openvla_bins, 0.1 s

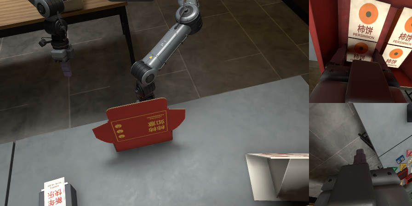R -378 -128 1132, 3 82 58, -14 57 -81, 0. L -19 79 1213, 10 70 71, -98 21 -7, 78. Base. Camera 1861, -8 -63 -78

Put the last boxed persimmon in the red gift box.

128 128 128 128 128 128 0 128 128 128 128 128 128 231 128 128 128
